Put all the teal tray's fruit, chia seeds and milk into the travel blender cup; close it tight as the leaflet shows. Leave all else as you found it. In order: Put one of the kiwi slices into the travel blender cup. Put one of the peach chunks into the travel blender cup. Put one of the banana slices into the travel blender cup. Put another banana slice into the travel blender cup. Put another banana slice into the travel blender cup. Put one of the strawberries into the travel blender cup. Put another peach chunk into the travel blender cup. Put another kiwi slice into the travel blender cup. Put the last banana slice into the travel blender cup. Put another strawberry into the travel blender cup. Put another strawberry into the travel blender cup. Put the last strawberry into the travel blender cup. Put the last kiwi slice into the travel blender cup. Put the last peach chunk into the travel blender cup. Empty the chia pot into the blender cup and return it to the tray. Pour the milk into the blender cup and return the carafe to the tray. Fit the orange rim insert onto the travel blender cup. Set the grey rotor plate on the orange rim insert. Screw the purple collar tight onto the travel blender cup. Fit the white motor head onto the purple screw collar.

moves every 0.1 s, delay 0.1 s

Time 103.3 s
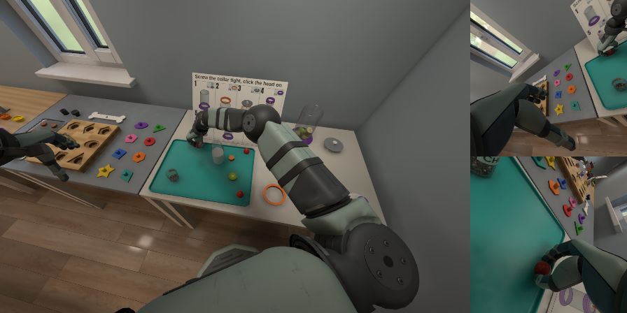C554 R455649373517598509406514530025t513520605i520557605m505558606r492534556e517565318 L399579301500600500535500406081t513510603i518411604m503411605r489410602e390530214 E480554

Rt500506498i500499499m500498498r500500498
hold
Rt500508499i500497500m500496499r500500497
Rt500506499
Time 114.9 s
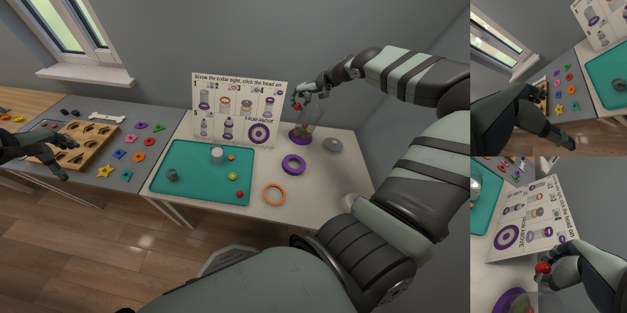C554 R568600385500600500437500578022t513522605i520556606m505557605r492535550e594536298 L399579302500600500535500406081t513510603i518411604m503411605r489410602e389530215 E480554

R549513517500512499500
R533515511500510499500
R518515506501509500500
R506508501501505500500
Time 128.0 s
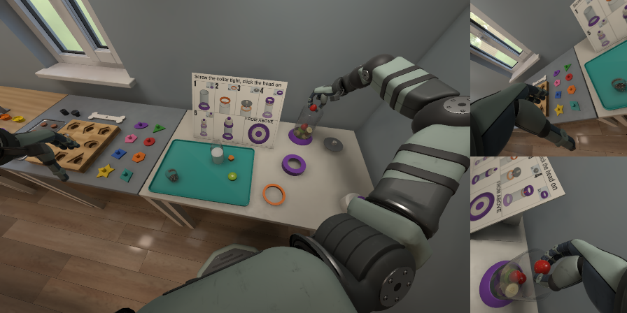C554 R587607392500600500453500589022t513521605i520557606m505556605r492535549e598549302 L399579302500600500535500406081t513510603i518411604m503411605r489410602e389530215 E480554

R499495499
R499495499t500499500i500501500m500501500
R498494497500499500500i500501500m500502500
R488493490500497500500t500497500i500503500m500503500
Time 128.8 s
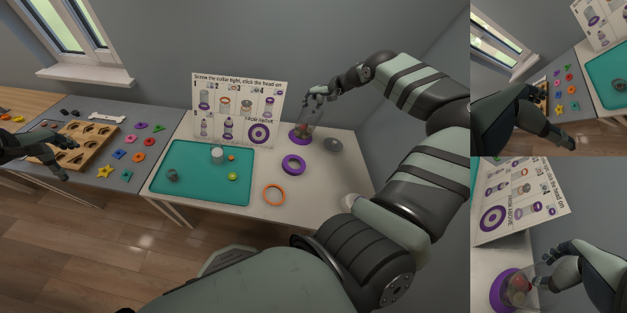C554 R577605385500600500448500586036t513515605i520564606m506563606r492535551e602548297 L399579302500600500535500406081t513510603i518411604m503411605r489410602e389530215 E480554

R447515463500496500500m500505500
R447516463500496500500t500498500i500502500r500500502
R447516463500496501500
R448517462499495501500e494498507
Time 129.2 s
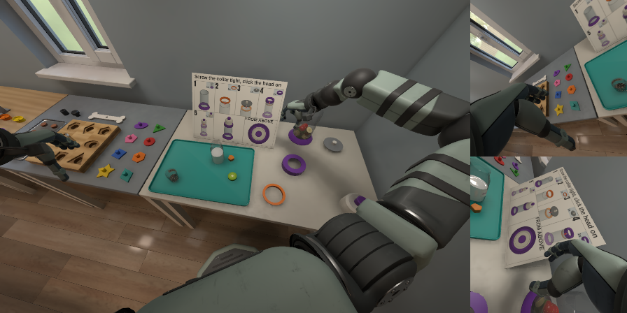C554 R554611370501600501443500582051t513508604i520571605m506571605r492534555e606550294 L399579302500600500535500406081t513510603i518411604m503411605r489410602e389530215 E480554

R448517463499495500500e487494513
R447517463500495500500
R448517463500496500500
R449518462500496501500
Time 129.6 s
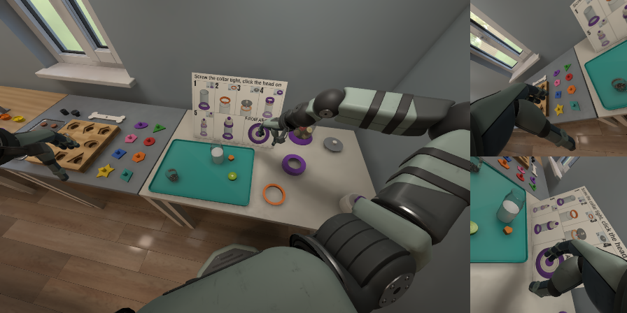C554 R530619354500600500438500578052t512507604i520572605m506571605r492534555e601547299 L399579302500600500535500406081t513510603i518411604m503411605r489410602e389530215 E480554

R449519463500496501500
R452520466499496500500
R456523468499496500500
R468522477500496501500e463507522
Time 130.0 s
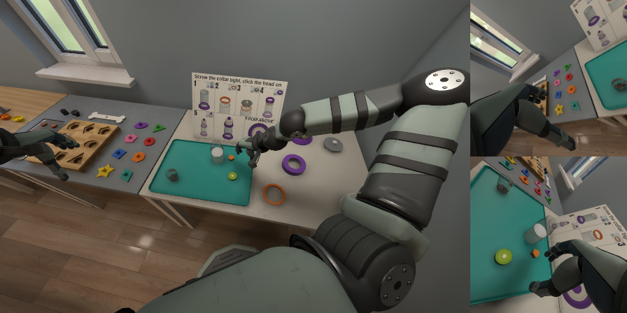C554 R508627338501600500433500574052t512507604i520571605m506571605r492534555e582540310 L399579302500600500535500406081t513510603i518411604m503411605r489410602e389530215 E480554

R480520485500495501500
R492512493
hold
hold
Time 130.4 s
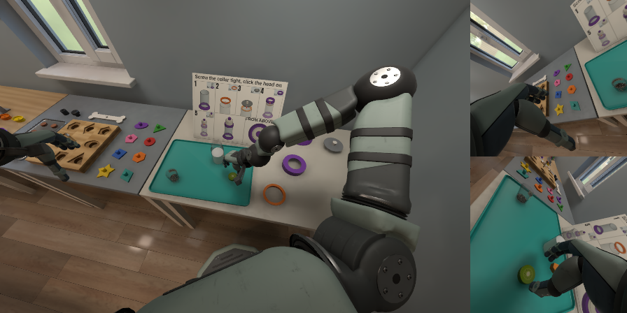C554 R498636331500600500429500570052t512507604i520571605m506571605r492534555e570543317 L399580302500600500535500406081t513510603i518411604m503411605r489410602e390530215 E480554

hold
hold
hold
R502500500
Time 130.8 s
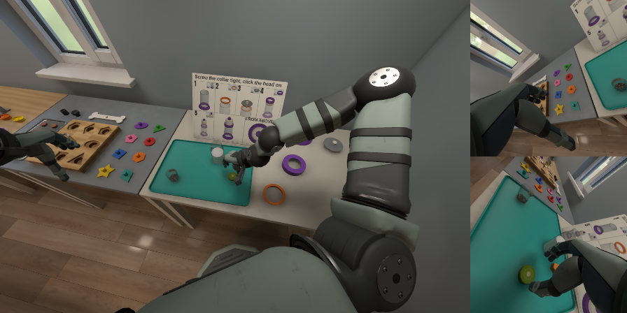C554 R498636331500600500429500570052t512507604i520571605m506571605r492534555e570543317 L399579302500600500535500406081t513510603i518411604m503411605r489410602e389530215 E480554

R502500501
hold
hold
hold
R501514499
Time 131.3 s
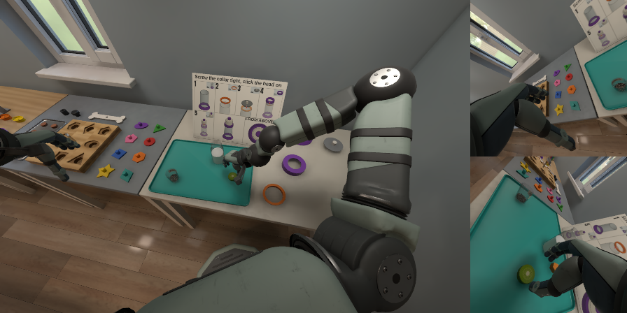C554 R498636331500600500429500570052t512507604i520571605m506571605r492534555e570544317 L399579302500600500535500406081t513510603i518411604m503411605r489410602e389530215 E480554

R501529499t500502500i500499500m500498500
R500530500t500503500m500499500
R500524500t500507500i500497500m500497500r500500498
R501513499t500501500i500500499m500499500r500500501
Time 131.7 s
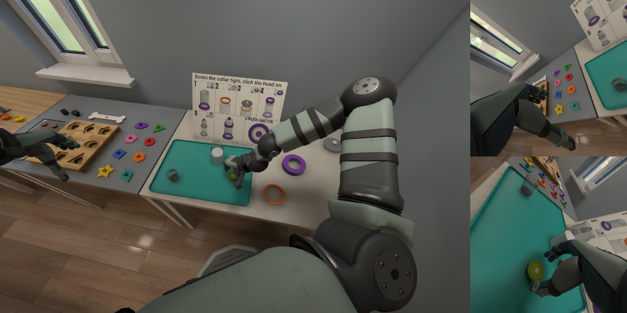C554 R498646331500600500429500570050t513508604i520571605m506570605r492534555e568550320 L399579302500600500535500406081t513510603i518411604m503411605r489410602e389530215 E480554

Ri500499500r500500501
Rr500500501
Rt500501500i500498500m500498500
Rt500506500i500494500m500495500
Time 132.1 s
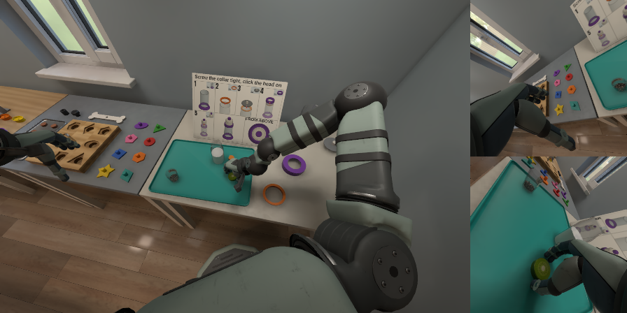C554 R498650331500600500429500570047t512510604i520570605m506569605r492534556e568553321 L399579302500600500535500406081t513510603i518411604m503411605r489410602e389530215 E480554

Rt500509500i500491500m500491500
Rt500504500i500495500m500495500
Rt500504500i500495500m500495500
Rt500502500i500499500m500499500
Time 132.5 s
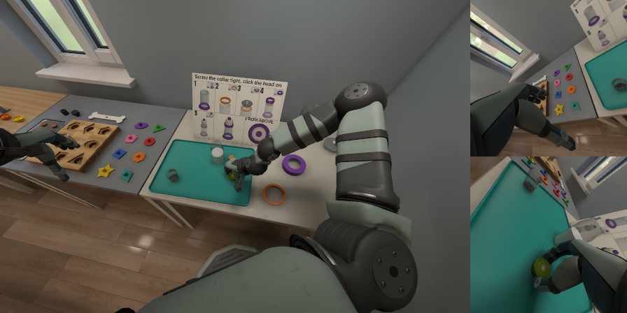C554 R498649331500600500429500570035t512515605i520563605m506563606r492534555e568553321 L399579302500600500535500406081t513510603i518411604m503411605r489410602e389530215 E480554

Rt501506499i500498500m500498499r500500498
hold
Rt501507499i500497500m500497499r500500497
Rt500506499i499496499
Rr500500498
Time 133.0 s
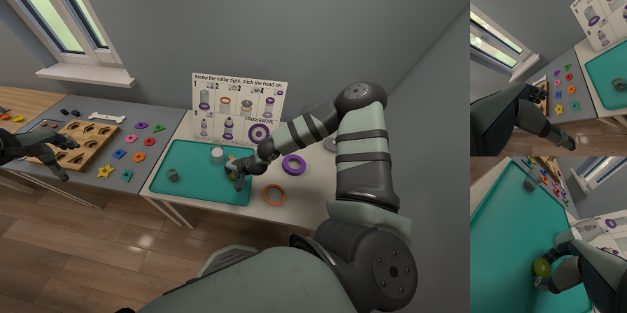C554 R498649331500600500429500570033t513517604i520563606m506562605r492534553e568553321 L399579302500600500535500406081t513510603i518411604m503411605r489410602e389530215 E480554

R500498499r500500498
R501489500500501500500
R503477501500502500500
R510464505500503500500i500497500r500501499
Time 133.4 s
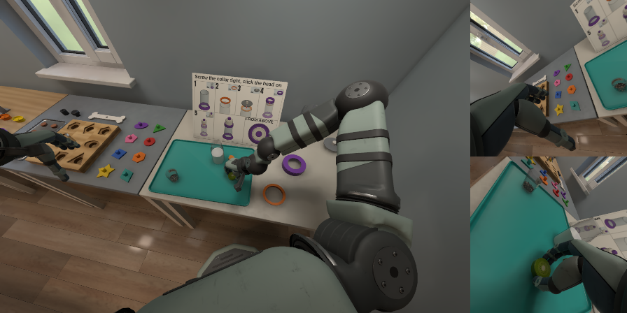C554 R498648331500600500429500571032t512517604i519562605m506561605r492534551e568551320 L399579302500600500535500406081t513510603i518411604m503411605r489410602e389530215 E480554

R518456511500504500500e527476479
R527454517500504500500e538481474
R535454522500504500500e543487470
R539458526500504500500e541496471
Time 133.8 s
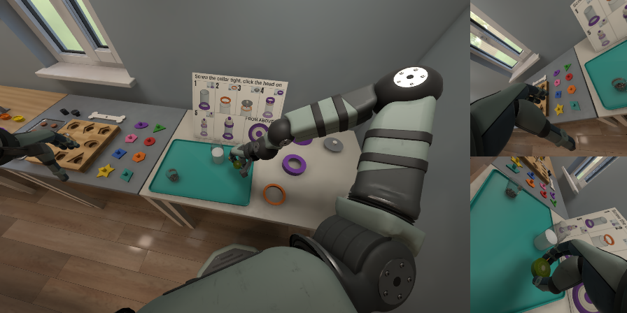C554 R506629336500600500433500575032t512517604i520562605m506561605r492535550e580541312 L399579302500600500535500406081t513510603i518411604m503411605r489410602e390530215 E480554

R541463528500503499500e537503473
R543466529501503499500
R545468530501504500500
R546472531500504500500
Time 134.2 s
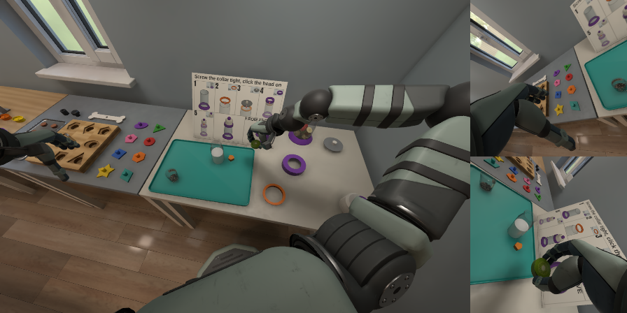C554 R523612349500600500437500578032t512517604i520562605m506561605r492535550e597542299 L399579302500600500535500406081t513510603i518411604m503411605r489410602e389530215 E480554

R547476532500504499500
R549481533500504499500
R550486533500504499500
R550491533501504500500
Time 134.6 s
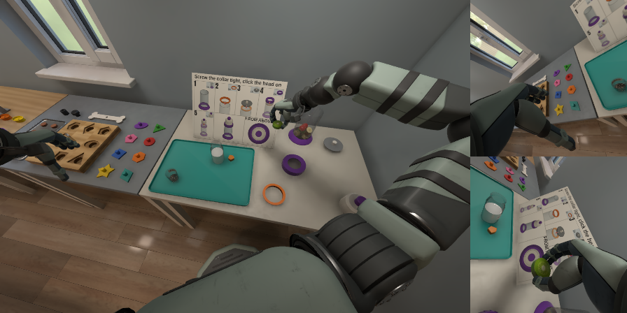C554 R545602363500600500442500582032t512517604i520562605m506561605r492535550e604545293 L399579302500600500535500406081t513510603i518411604m503411605r489410602e389530215 E480554

R550496534501505500500
R551501535500504499500
R550505534500503499500
R548509532501504499500
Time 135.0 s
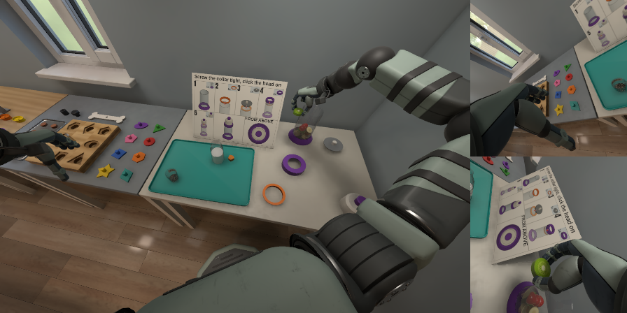C554 R567600379500600499447500585032t512517604i520562605m506561605r492535550e603545294 L399579302500600500535500406081t513510603i518411604m503411605r489410602e389530215 E480554

R544512528501504500500
R531513520501504500500
R517513511
R507507504501502499500
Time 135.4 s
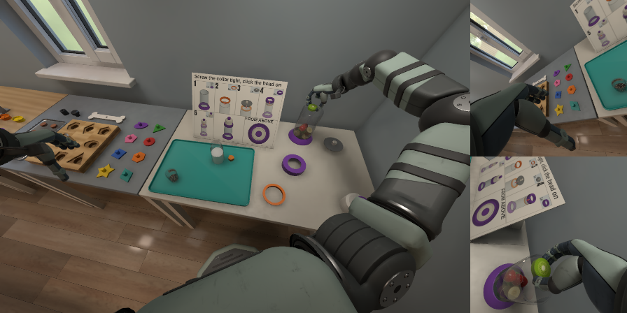C554 R585605391500600500452500588032t512517604i520562605m506561605r492535550e598547301 L399579302500600500535500406081t513510603i518411604m503411605r489410602e389530215 E480554

R501501499
hold
hold
R500499499
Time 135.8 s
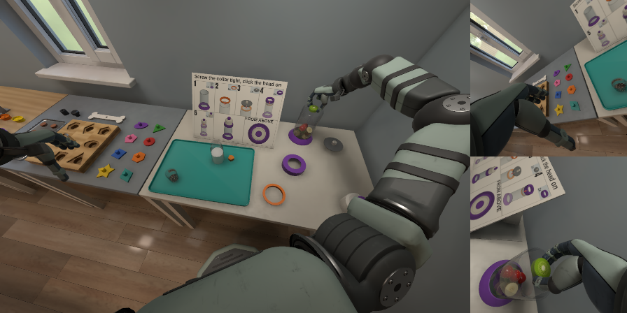C554 R587608392500600500453500588032t512517604i520562605m506561605r492535550e598549302 L399579302500600500535500406081t513510603i518411604m503411605r489410602e389530215 E480554

hold
Rt500503500i500498500m500499500
R499497499t500499500i500499500m500499500
R499496499i500501500m500501500
R500495498
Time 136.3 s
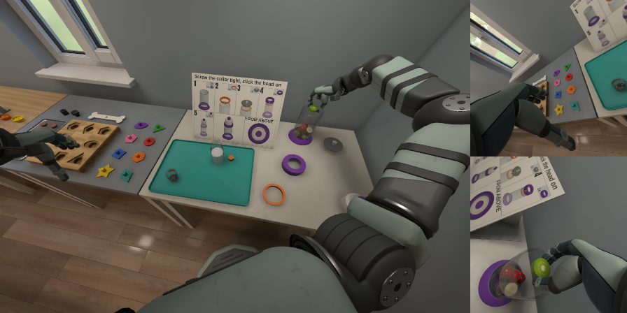C554 R587607392500600500453500588034t512516605i520562606m506562605r492535550e597548302 L399579302500600500535500406081t513510603i518411604m503411605r489410602e389530215 E480554

R500495498t500499500i500502500m500502500
R500494498i500502500m500502500
R494492494500501500500t500498500i500502500m500502500
R482489487500502500500m500502500r500500501e507497492
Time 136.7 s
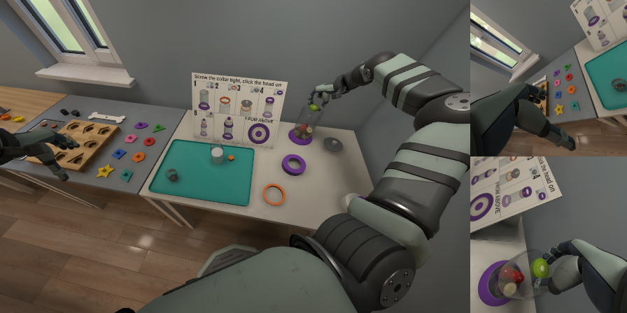C554 R587605392500600500454500589037t512515604i520564606m506564605r492535550e597548302 L399579302500600500535500406081t513510603i518411604m503411605r489410602e389530215 E480554

R469490478500502501500r500499503
R457496469500502500500r500499504
R449502463500502500500r500499504
R446506462
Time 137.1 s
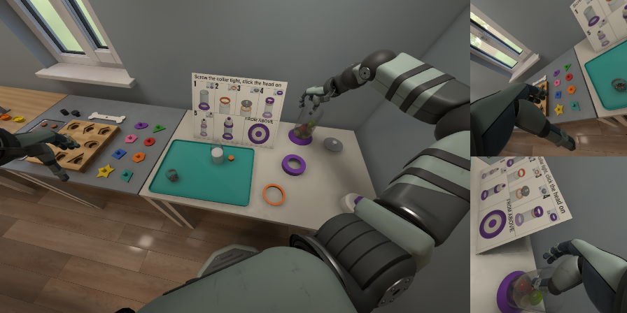C554 R572603382500600500457500590039t512513604i520565606m506565605r492534553e603547296 L399579302500600500535500406081t513510603i518411604m503411605r489410602e389530215 E480554

R445508464499501500500
R444510467499502500500
R442512470499502500500
R441513474500502501500e475484518
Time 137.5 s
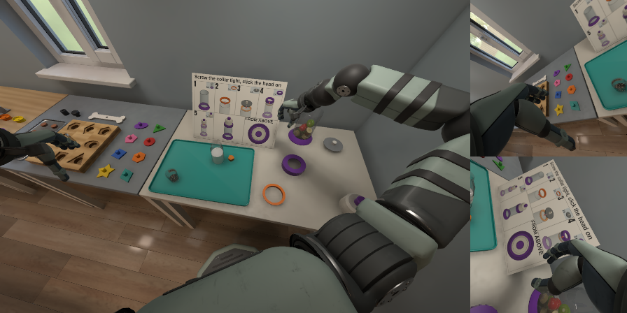C554 R547607367501600500459500591039t512513604i520565606m506565605r492534555e603546294 L399579302500600500535500406081t513510603i518411604m503411605r489410602e389530215 E480554

R441514478500502501500e465483524
R439515482499502501500e454481528
R439518486500502501500e444485530
R440522489500502500500e439491529
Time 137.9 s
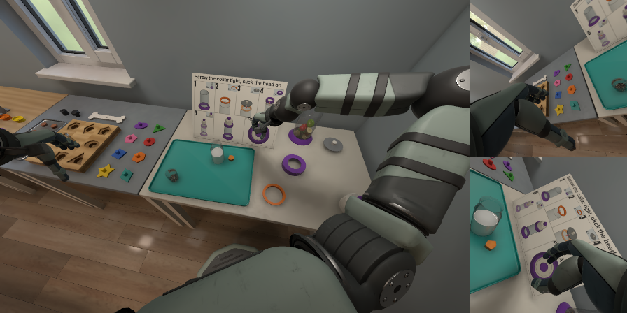C554 R521614359500600500462500593039t512513604i520565606m506565605r492534555e588538304 L399579302500600500535500406081t513510603i518411604m503411605r489410602e389530215 E480554

R446528492500502501500e440501527
R454536493500503501500e445512525
R469537494
R486532497500502501500
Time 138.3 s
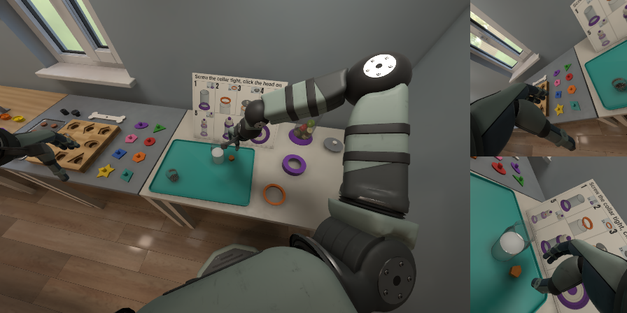C554 R499628355500600500465500594039t512513604i520565606m506565605r492534555e563538316 L399579302500600500535500406081t513510603i518411604m503411605r489410602e390530215 E480554

R496522499
R500509499
hold
hold
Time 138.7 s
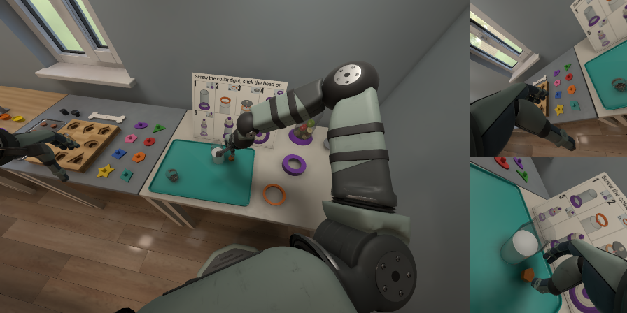C554 R496636355500600500467500594039t512513604i520565606m506565605r492534555e555543319 L399579301500600500535500406081t513510603i518411604m503411605r489410602e389530215 E480554

hold
R502515500
R502529500t500502500i500498500m500498500
R502531500500500499500t501504500
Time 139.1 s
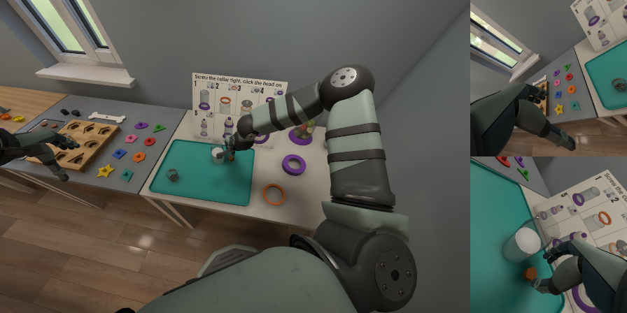C554 R496641355500600500467500594039t512513604i520565606m506565605r492534555e555545321 L399579302500600500535500406081t513510603i518411604m503411605r489410602e389530215 E480554

R501523500t500501500
R501512499t500501500
hold
R501500499
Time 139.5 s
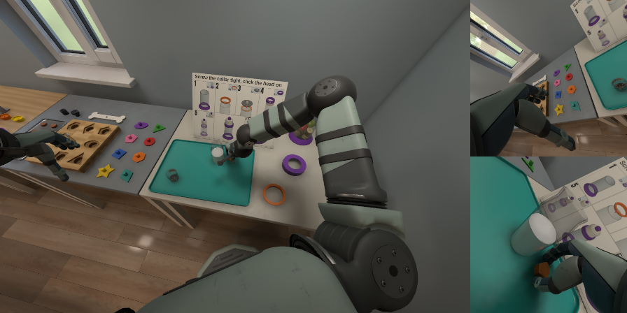C554 R496649355501600500467500594036t513515604i520564606m506564605r492534555e552551323 L399579301500600500535500406081t513510603i518411604m503411605r489410602e390530215 E480554

Rt500501500i500497500m500498500
Rt500505500i500494500m500495500
Rt500508500m500491500
R501499499i500494500m500495500
Ri500494500m500495500
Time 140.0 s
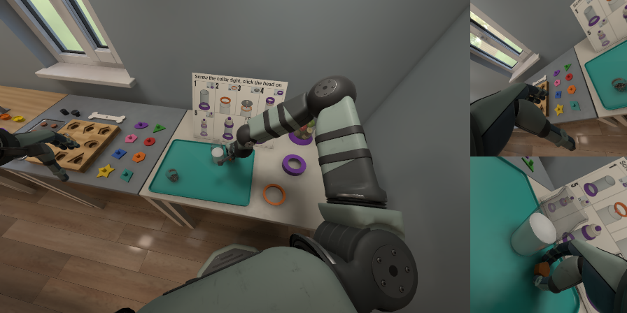C554 R496649355501600500467500594027t513519605i520559606m506559605r492534555e552551323 L399579301500600500535500406081t513510603i518411604m503411605r489410602e390530215 E480554

Rt500500499i500499500m500499500
Rt500504499i500498499m500497499r500500499
Rr500500498
Rt500506499i500498499m500497499
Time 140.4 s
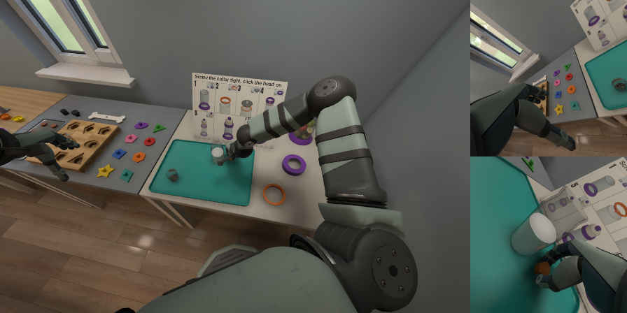C554 R496649355501600500467500594022t513521604i520556606m506556606r492534555e552551323 L399579301500600500535500406081t513510603i518411604m503411605r489410602e390530215 E480554

Rt500504499r500500498
Rr500501498
hold
hold
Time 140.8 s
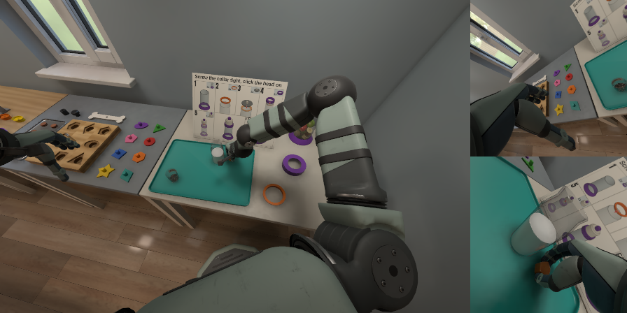C554 R496649355501600500467500594020t513522604i520555605m506555605r492534552e552551323 L399579301500600500535500406081t513510603i518411604m503411605r489410602e390530215 E480554

R502489500
R505477501
R515465505
R526459509e536480486
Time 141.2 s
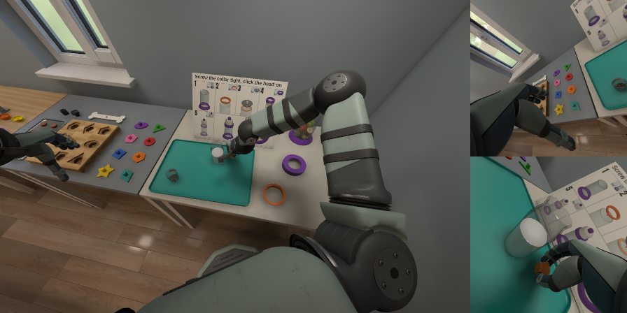C554 R498643355500600500467500594020t513522604i520555605m506555605r492535552e554548321 L399579301500600500535500406081t513510603i518411604m503411605r489410602e390530215 E480554

R538459514
R546464518
R551469520
R553473521
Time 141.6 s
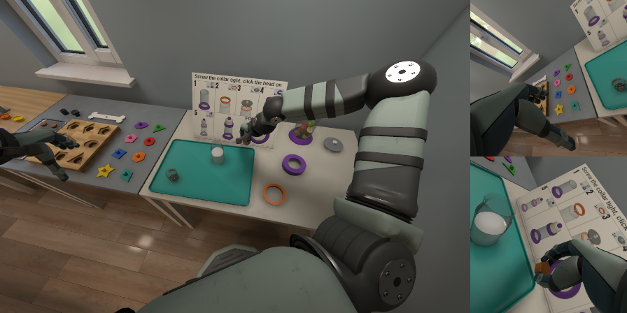C554 R515625363500600500467500594020t513522604i520555605m506555605r492535552e573540314 L399579302500600500535500406081t513510603i518411604m503411605r489410602e389530215 E480554

R554475522
R555477522501500500500t500504499r500500499e537509480
R555478521t501505499i499498500m500497499e531511482
R555479521
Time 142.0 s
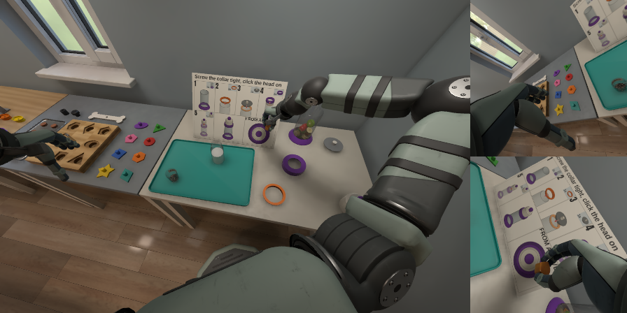C554 R539615373500600500467500594020t513523604i520555605m506555605r492535551e592542304 L399579302500600500535500406081t513510603i518411604m503411605r489410602e389530215 E480554

R555479522r500500499
R555479522
R556481522
R555484522
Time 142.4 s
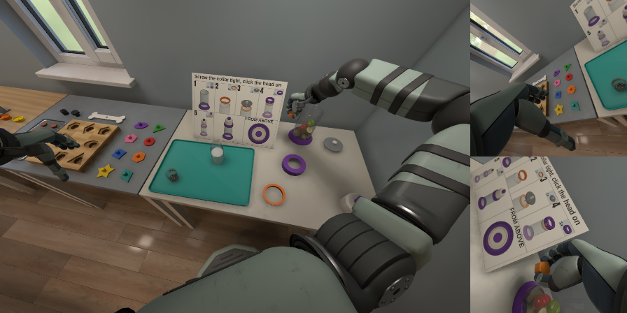C554 R563606383499600500467500594020t513523604i520555605m506555605r492535550e600544298 L399579302500600500535500406081t513510603i518411604m503411605r489410602e389530215 E480554

R552491520
R546499518
R531509512
R515515505
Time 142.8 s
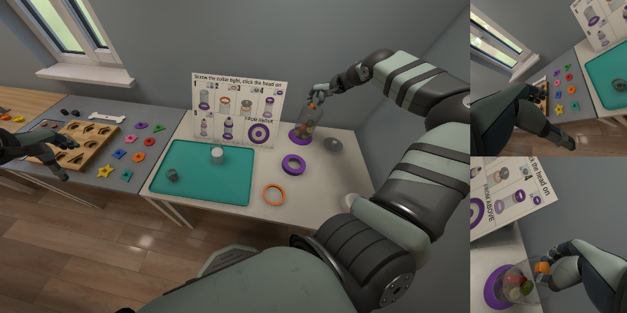C554 R585604391500600500466500594020t513523604i520555605m506555605r492535550e598545300 L399579302500600500535500406081t513510603i518411604m503411605r489410602e389530215 E480554

R505510501t499505499
R501502499
hold
hold
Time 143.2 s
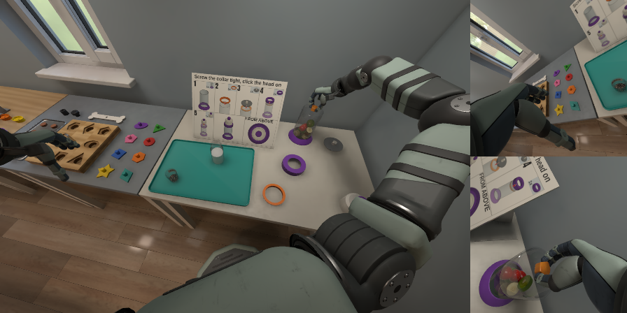C554 R587608392500600500467500594020t513523604i520555605m506555605r492535550e598547301 L399579302500600500535500406081t513510603i518411604m503411605r489410602e389530215 E480554

Rt500504500
Rt500503500i500499500
R499499498
R498498498t500504499
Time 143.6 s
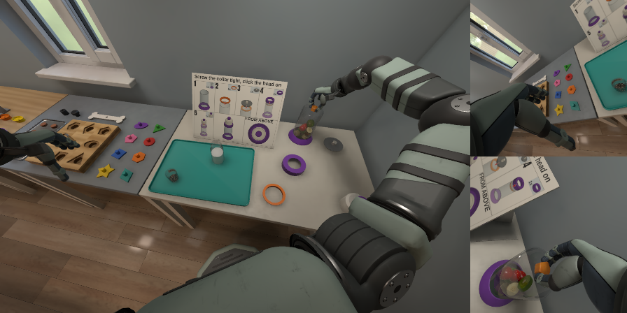C554 R587608392500600500467500594020t512522605i520555605m506555605r492535550e598547301 L399579302500600500535500406081t513510603i518411604m503411605r489410602e389530215 E480554

Rr500500501
hold
hold
R500498498t500502500m500499500
R500497498t500500501i500499500m500499500r500500499
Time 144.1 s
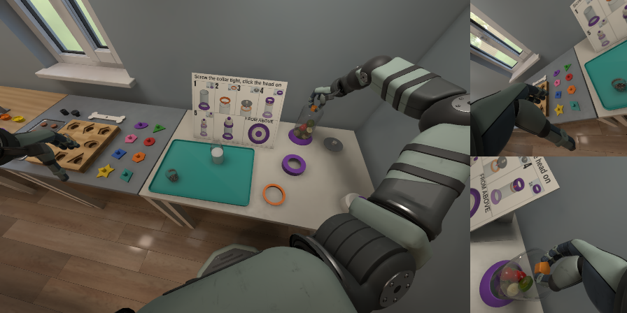C554 R587608392500600500467500594020t513522604i520555606m506555605r492535551e598547301 L399579302500600500535500406081t513510603i518411604m503411605r489410602e389530215 E480554

R500496498t500499500i500501500m500501500
R499495499
R499495499t500499499i500502500m500502500
R498494498t500501500i500499500m500499500
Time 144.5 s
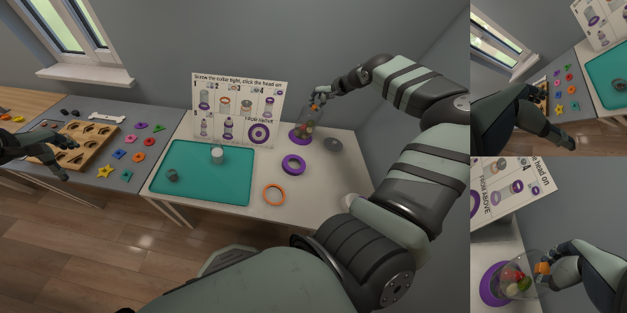C554 R587606392500600500467500594023t512521605i520556606m506556605r492535550e598547301 L399579302500600500535500406081t513510603i518411604m503411605r489410602e389530215 E480554

R488492492499501502500t500498500i500503500m500502500
R475490486499501505500t500495500i500507500m500506500r500500501
R464487482499502507500t500491500i500510500m500509500r500499503e509501491
R458486479499503508500t500489500i500511500m500511500r500499504
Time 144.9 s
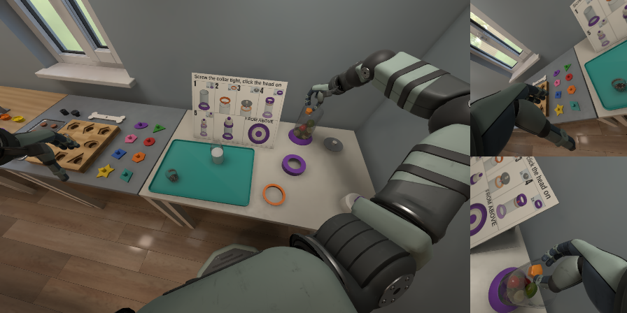C554 R579603388495600499468499595030t512518605i520560606m506560606r492535550e600545298 L399579302500600500535500406081t513510603i518411604m503411605r489410602e389530215 E480554

R455486477499502508500t500488500i500511500m500511500r500499504
R454486476498502508500t500488500i500511500m500512500r500500503
R455487477498503508500t500488500i500511500m500512500
R455489477498502509500t500491500i500509500m500510500
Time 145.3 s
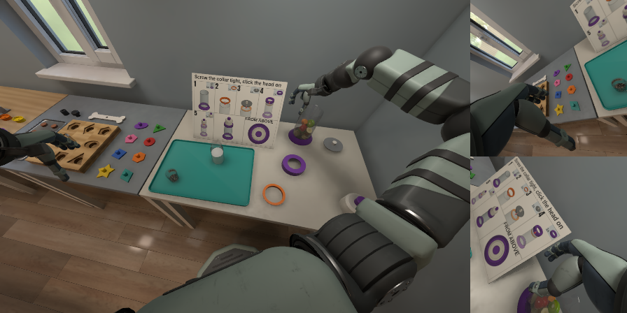C554 R559597379483598497472498596057t512505605i520574606m506574606r492534555e603546295 L399579302500600500535500406081t513510603i518411604m503411605r489410602e389530215 E480554

R454490476498502509500
R455493477498502508500
R454495477499502509500
R453498476499503509500
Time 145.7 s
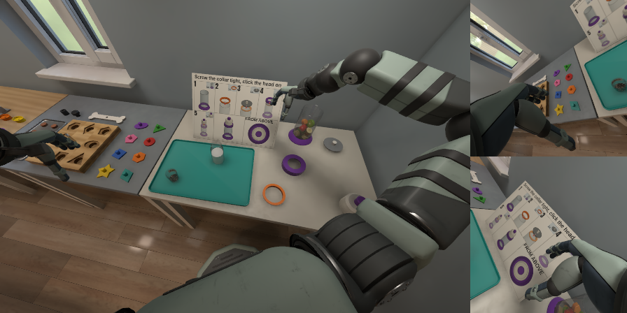C554 R538594369470595496476497597072t512497605i520581606m506581606r492534555e603544294 L399579302500600500535500406081t513510603i518411604m503411605r489410602e389530215 E480554

R454501476498503509500
R454503477498503510500
R454506477498503510500e487497512
R455509477498502509500
